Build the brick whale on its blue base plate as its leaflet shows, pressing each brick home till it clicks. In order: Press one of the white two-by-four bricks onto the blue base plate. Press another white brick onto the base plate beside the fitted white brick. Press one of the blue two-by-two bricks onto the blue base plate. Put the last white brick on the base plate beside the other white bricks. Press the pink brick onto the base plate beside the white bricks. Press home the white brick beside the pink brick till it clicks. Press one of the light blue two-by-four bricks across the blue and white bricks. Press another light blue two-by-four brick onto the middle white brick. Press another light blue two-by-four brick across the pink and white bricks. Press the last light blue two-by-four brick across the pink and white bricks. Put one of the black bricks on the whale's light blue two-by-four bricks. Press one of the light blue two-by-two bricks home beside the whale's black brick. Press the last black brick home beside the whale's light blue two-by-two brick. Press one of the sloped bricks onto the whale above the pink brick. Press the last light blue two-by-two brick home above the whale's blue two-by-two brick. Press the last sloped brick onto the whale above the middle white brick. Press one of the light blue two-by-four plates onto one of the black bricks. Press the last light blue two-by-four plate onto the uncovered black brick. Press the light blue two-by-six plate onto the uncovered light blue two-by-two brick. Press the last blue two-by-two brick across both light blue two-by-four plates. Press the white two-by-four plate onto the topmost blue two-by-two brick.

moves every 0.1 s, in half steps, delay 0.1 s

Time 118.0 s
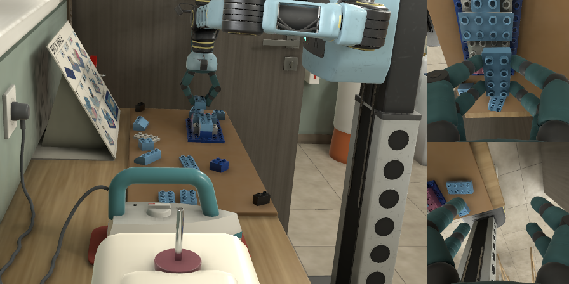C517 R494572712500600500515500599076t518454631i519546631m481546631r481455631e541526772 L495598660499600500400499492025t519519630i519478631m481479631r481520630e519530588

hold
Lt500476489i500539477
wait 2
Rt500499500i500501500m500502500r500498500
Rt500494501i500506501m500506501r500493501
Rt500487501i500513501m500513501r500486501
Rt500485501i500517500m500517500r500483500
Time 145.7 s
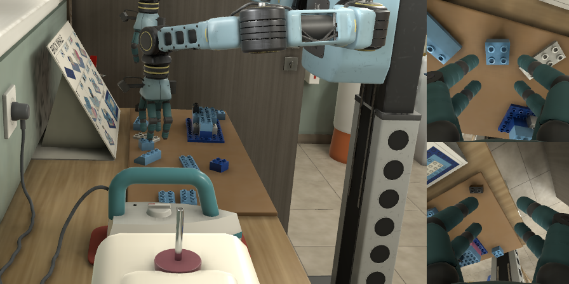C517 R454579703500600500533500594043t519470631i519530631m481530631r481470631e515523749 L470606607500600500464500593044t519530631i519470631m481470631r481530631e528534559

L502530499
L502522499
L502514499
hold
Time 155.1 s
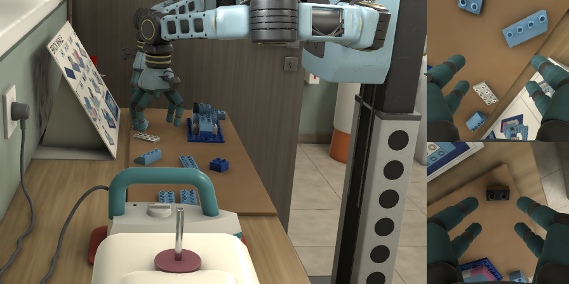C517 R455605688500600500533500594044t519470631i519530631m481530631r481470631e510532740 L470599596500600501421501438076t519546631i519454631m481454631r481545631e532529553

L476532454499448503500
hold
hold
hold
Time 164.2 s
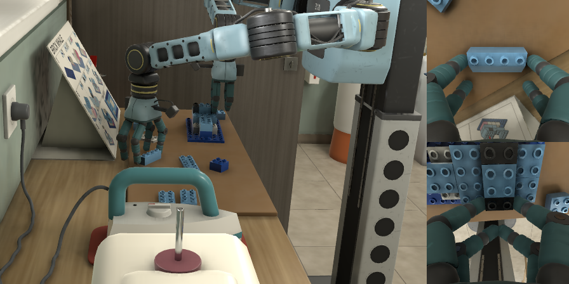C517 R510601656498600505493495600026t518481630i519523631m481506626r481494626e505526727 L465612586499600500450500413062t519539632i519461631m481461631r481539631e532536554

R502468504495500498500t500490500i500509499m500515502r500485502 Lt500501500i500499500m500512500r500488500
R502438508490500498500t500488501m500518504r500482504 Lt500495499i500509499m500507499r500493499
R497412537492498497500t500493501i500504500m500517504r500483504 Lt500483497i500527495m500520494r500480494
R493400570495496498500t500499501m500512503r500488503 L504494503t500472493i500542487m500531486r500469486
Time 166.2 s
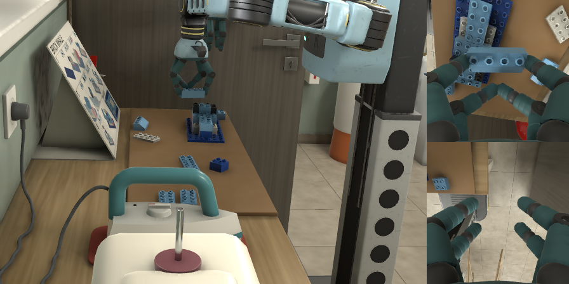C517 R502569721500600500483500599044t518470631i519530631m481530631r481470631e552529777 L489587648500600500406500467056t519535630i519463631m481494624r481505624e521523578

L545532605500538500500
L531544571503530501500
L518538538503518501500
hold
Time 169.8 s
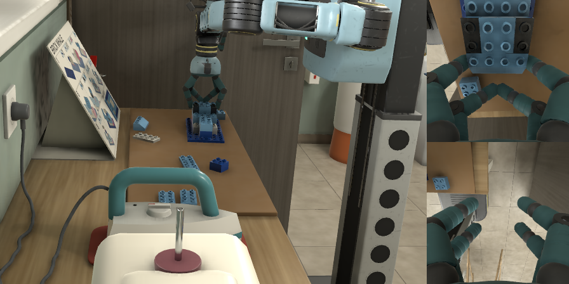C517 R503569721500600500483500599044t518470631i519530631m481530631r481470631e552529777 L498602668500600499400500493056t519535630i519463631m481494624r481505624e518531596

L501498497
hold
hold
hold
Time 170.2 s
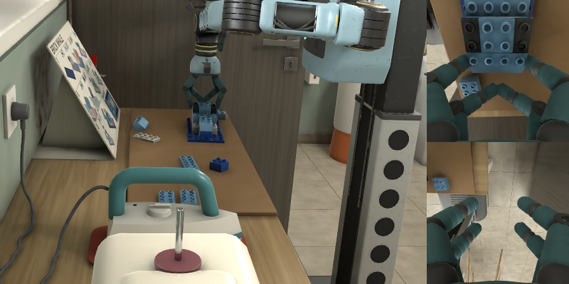C517 R502569721500600500483500599044t518470631i519530631m481530631r481470631e552529777 L498602668501600499400500493056t519535630i519463631m481494624r481505624e518531596

hold
L504500498t500475494i500538489m500511494r500489494
Lt500491499i500514498m500504498r500496498
L504498498t500501500i500499500m500499500r500501500
L502492499t500503500i500497500m500497500r500503500
L502466499t500505500i500495500m500495500r500505500
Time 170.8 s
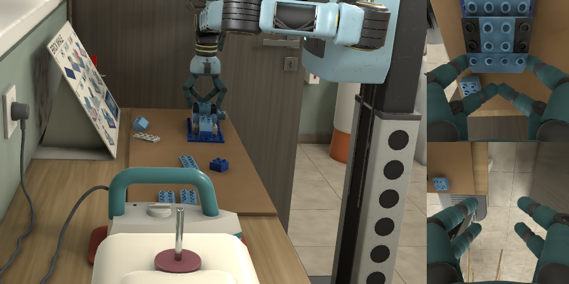C517 R502569721500600500483500599044t518470631i519530631m481530631r481470631e552529777 L498601668500600500400500493060t519537630i519461631m481493625r481507625e518531595

R503496496 L502434495501498502500t500515500i500484500m500469506r500531506
R507476486 L500398480500486500500m500467506r500534506
R512462470 L498380459500474500500t500506500i500492500m500469505r500531505
R523478436500498500500 L493390419500462500500t500497500i500502500m500482501r500518501
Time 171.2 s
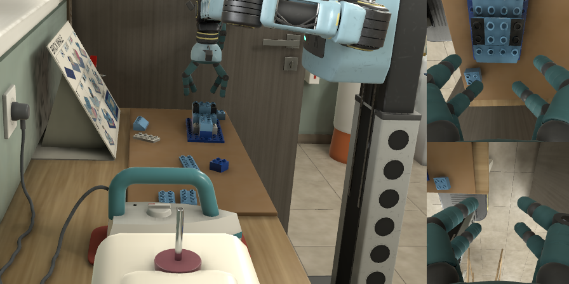C517 R503568720500600500483500599044t518470631i519530631m481530631r481470631e551529777 L498590666499600500401500489087t519551631i519448631m481468630r481532630e519527594

R534514402 L489414383500456500500i500507500r500509500
R538554385 L485444357499452498500m500495500r500505500e532466381
R540582384500500500500 L483470342499450498500
R536602393e420494452 L481490339499450498500
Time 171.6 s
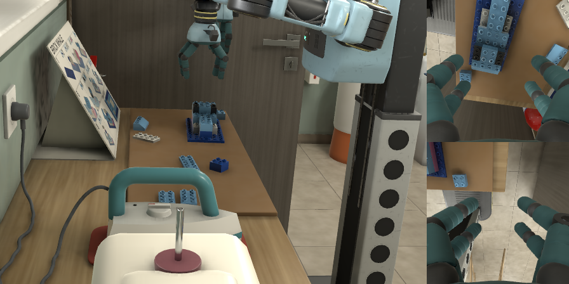C517 R507570705500600501482499598044t518470631i519530631m481530631r481470631e543525773 L495577648499600501406499465077t519546631i519453631m481455631r481545631e522519578

R534612402e419502445 L481502339499450498500
R532622414e422514442 L483512338499450498500
R532626427e429528443 L483520338499450498500
R526618448 L483526338499450498500
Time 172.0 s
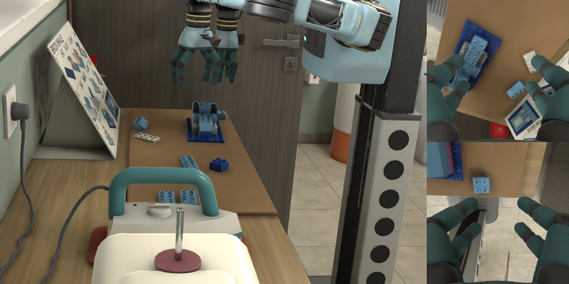C517 R512589689500600502482498598044t518470631i519530631m481530631r481470631e529525764 L492577622499600501420500440076t519546631i519454631m481454631r481545631e531518558

R519600465 L483530338497450499500
R512566483 L484534339497450499500
L484536339497450499500
L483540342499450498500
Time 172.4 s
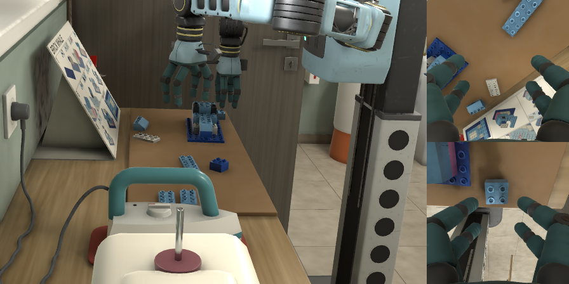C517 R514604683500600501482499598044t518470631i519530631m481530631r481470631e521531757 L488581599499600501437500422076t519546631i519454631m481454631r481546631e542522543

L482542340497450499500
L483546342497450499500
R500500500 L483548342497450499500e537520476
L483550342498450501500e527518483
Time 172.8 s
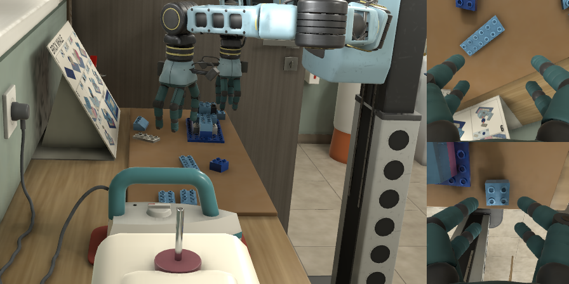C517 R515605683500600500482500598044t518470631i519530631m481530631r481470631e521531757 L484589570500600501465501406076t519546631i519454631m481454631r481546631e552526535

L484552344498450501500e519514489
L485556346498450501500
L485558350498450501500
L488556371496456502500
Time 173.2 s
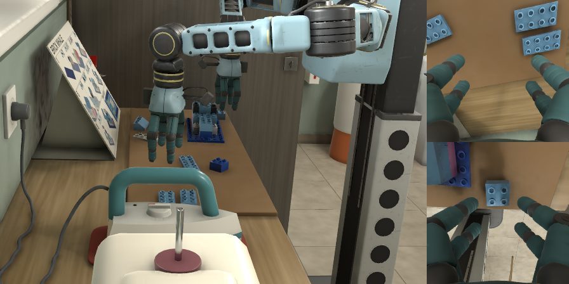C517 R515605683500600500482500598044t518470631i519530631m481530631r481470631e521531757 L481597544500600502492502400076t519546631i519454631m481454631r481546631e556529533

L489548397496464502500
L494532436496478502500
hold
L502506490
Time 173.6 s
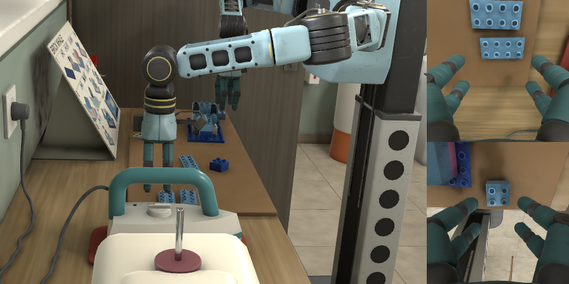C517 R514605683500600500482500598044t518470631i519530631m481530631r481470631e521531757 L479605528500600501511501401076t519546631i519454631m481454631r481546631e554533534

hold
hold
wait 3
R502500504 L502498504
L503498505
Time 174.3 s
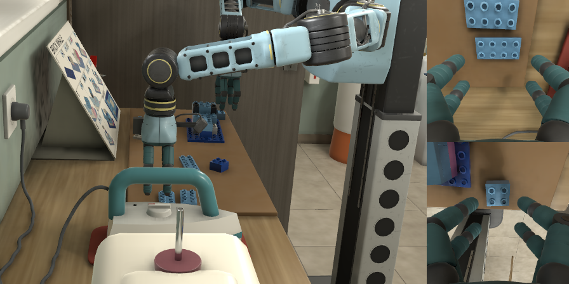C517 R515605683500600500482500598044t518470631i519530631m481530631r481470631e521531757 L479605528500600500512500401076t519546631i519454631m481454631r481546631e554533534

hold
L502498504
R501500502
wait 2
R503508501
R503518501
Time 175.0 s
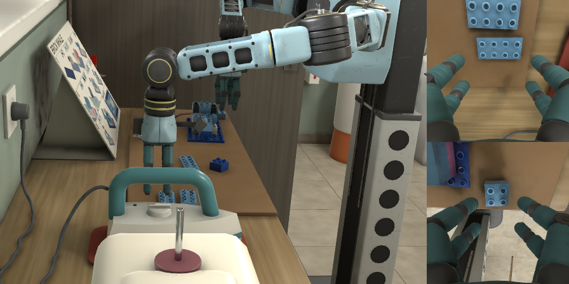C517 R514605683500600500482500598044t518470631i519530631m481530631r481470631e521531757 L479605528500600500512500401076t519546631i519454631m481454631r481546631e554533534

R504528500
R503532501
R503528501
R503522501
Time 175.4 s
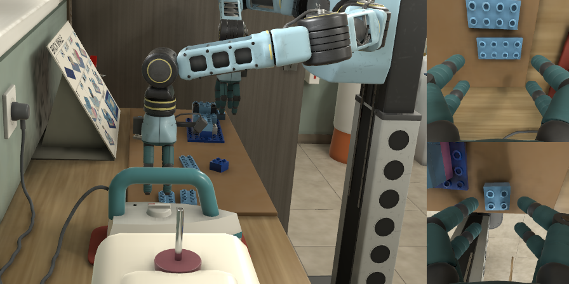C517 R515609683500600500482499598044t518470631i519530631m481530631r481470631e520533756 L479605528500600500512500401076t519546631i519454631m481454631r481546631e554533534

hold
hold
hold
hold
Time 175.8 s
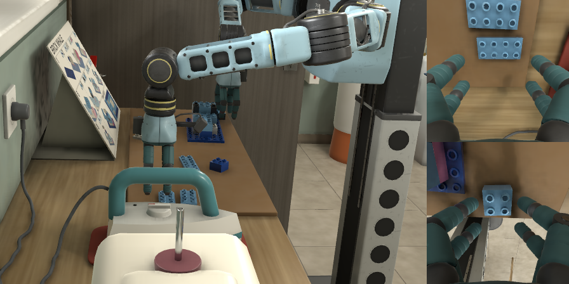C517 R515612683500600500482500598044t518470631i519530631m481530631r481470631e520534756 L479605528500600500512500401076t519546631i519454631m481454631r481546631e554533534

Rt500512500i500488500m500488500r500512500
hold
Rt500512500i500488500m500488500r500512500
Rt500502499i500496499m500496499r500503499
Rt500511495i500481492m500484493r500515493
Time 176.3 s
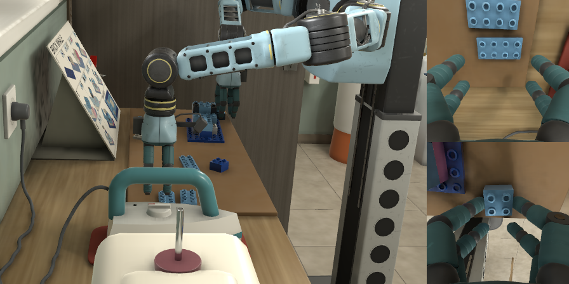C517 R515612683500600500482500598028t518479632i519523632m481519631r481481631e520534756 L479605528500600500512500401076t519546631i519454631m481454631r481546631e554533534

Rt500521490i500466483m500472484r500528485
Rt500526487i500461477m500467479r500533480
Rt500525488i500462478m500478485r500522486
Rt500526488i500460477m500479487r500521487
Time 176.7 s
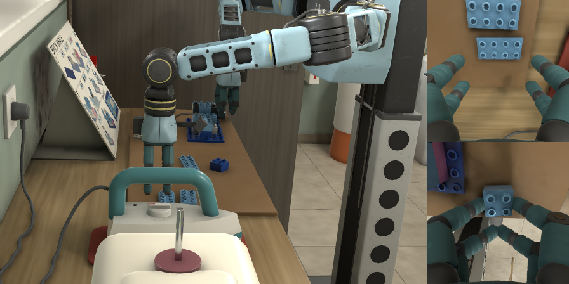C517 R515612683500600500482500598025t518481630i519521631m481505625r481495625e520534756 L479605528500600500512500401076t519546631i519454631m481454631r481546631e554533534

hold
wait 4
R501486502
R501462502
R501430493
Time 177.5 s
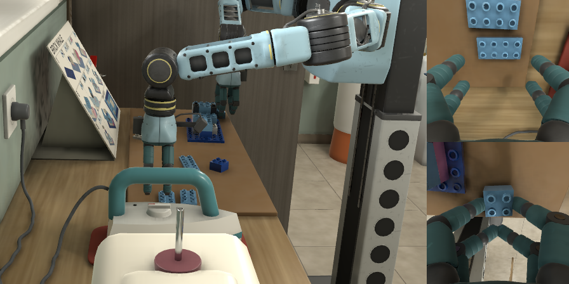C517 R515611683500600500482500598025t518481630i519521631m481505625r481495625e520534756 L479605528500600500512500401076t519546631i519454631m481454631r481546631e554533534

R500400480500504500500e495452494
R495388456
R489392425500506500500
R483416398500506500500
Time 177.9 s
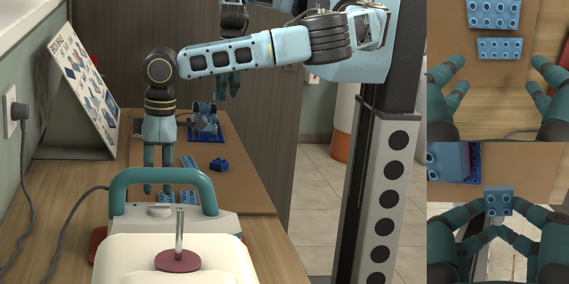C517 R514595679499600500484500599025t518481630i519521631m481505625r481495625e520528755 L479605528500600500512500401076t519546631i519454631m481454631r481546631e554533534

R481446376500506500500
R480478364499506498500e440480364
R480502359500506500500
R479524362498508501500
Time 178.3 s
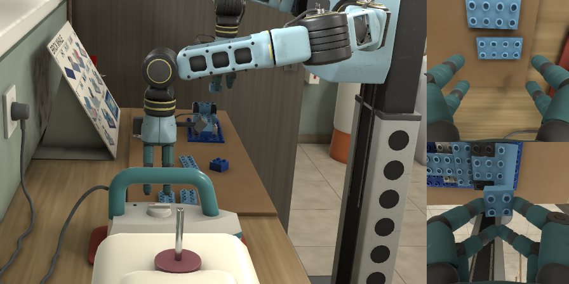C517 R510587659500600501487499599025t518481630i519521631m481505625r481495625e509522738 L479605528500600500512500401076t519546631i519454631m481454631r481546631e554533534

R480540364498508501500
R483550380
R486552405496504502500
R491542438t501525489i500459476
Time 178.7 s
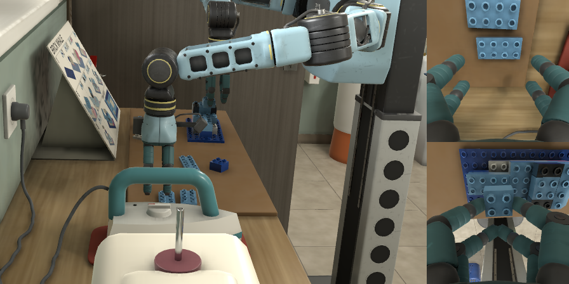C517 R506593637501600502491498600024t518481630i519521631m481505625r481495625e504524714 L479605528499600500512500401076t519546631i519454631m481454631r481546631e554533534

R496526469
hold
hold
hold
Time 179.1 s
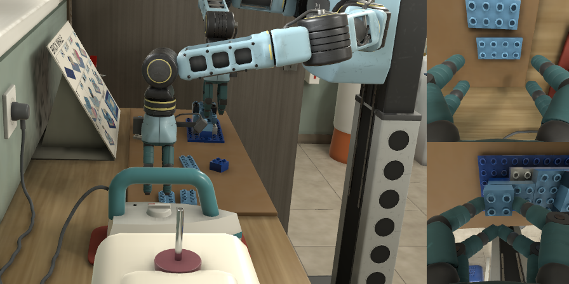C517 R505597631500600501492499600025t519481630i519521631m481505625r481495625e504528706 L479605528500600500512500401076t519546631i519454631m481454631r481546631e554533534

hold
Lt500501500i500499500m500498500r500502500
Lt500506501i500494501m500494501r500507501
Lt500513501i500487501m500487501r500513501
Lt500515501i500483500m500483500r500517500
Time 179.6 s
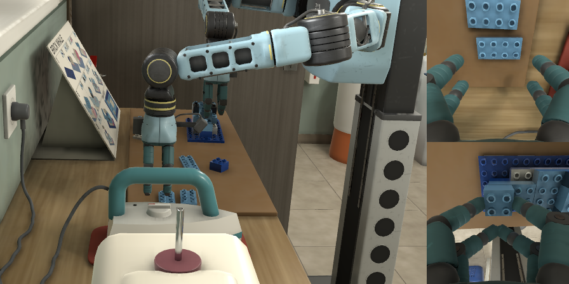C517 R505598631500600500492500600025t519481630i519521631m481505625r481495625e504528706 L479605528500600500512500401082t519550631i519451631m481451631r481549632e554533534

Lt500514499i500485499m500485499r500515499
Lt500508499
Rr500520487
Rm500480486r500520486
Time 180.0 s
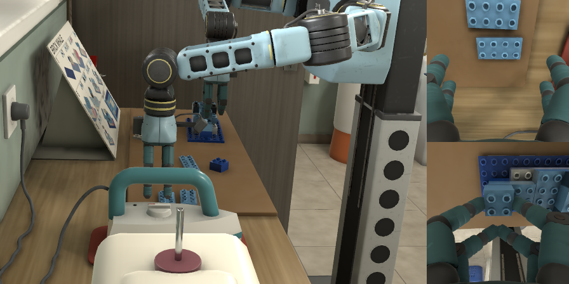C517 R505598631500600500492500600025t519481630i519521631m481505625r481495625e504528706 L479605528500600500512500401112t519565631i519434631m481435631r481566631e554533534

hold
R504498503502500499500 Lt500487500i500513500m500513500r500487500
R504498505504500498500i500459475
R507500506505500497500 Lt500488500i500512500m500512500r500488500
R504506505m500479486 Lt500489500i500511500m500511500r500489500
R504510503t499525489r500521486 Lt500488495i500512498m500512497r500488498
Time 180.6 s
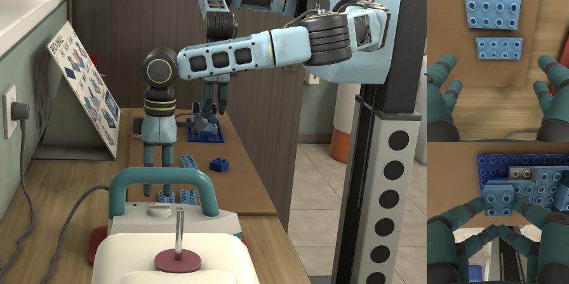C517 R506598632501600502492498600025t519481630i519521631m481505625r481495625e504528706 L479605528500600500512500401091t519553631i519445631m481446631r481555631e554533534

R504510503 Lt500488491i500512494m500512493r500488494
R503510501 Lt500484484i500513488m500513487r500488488
R501508502 Lt500486484i500516483m500516483r500484483
R501506502 Lt500488488i500514485m500514486r500486485
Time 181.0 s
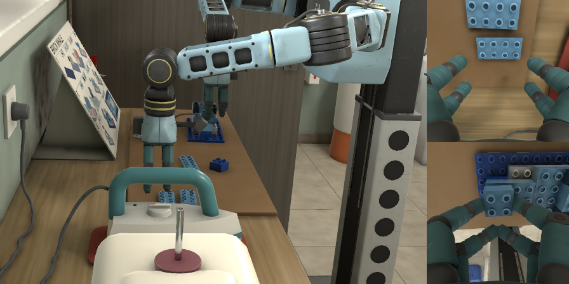C517 R506599632501600503492497600025t518481630i519521631m481505625r481495625e504529705 L479605528500600500512500401062t519538623i519459627m481460626r481541627e554533534

Lt500491492i500511488m500510489r500489488
Lt500492496i500508492m500508493r500491492
Lt500492498i500508496m500508496r500492496
Li500508498m500508498r500492498
